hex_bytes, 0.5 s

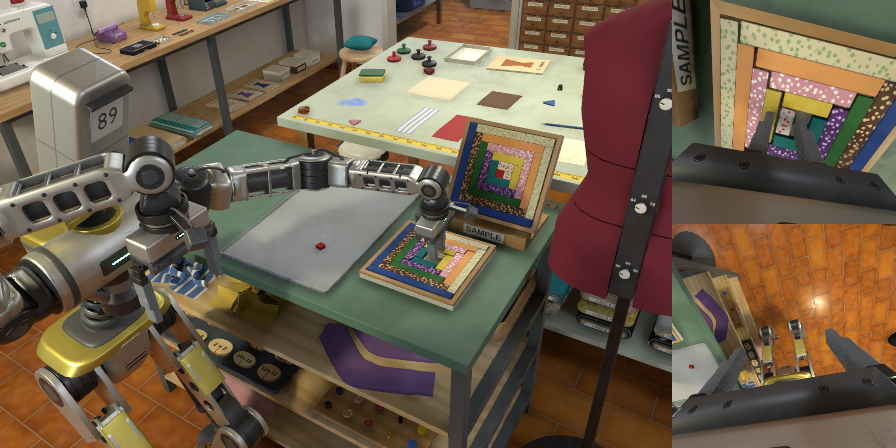R -267 558 678, 0 100 0, -57 0 -82, 110. L 175 891 1170, 7 99 10, -56 12 -82, 29. Base. Camera 927, -4 56 83, 100 8 0

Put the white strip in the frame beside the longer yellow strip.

8008008008008008000008087D7804800800800BB5800800800
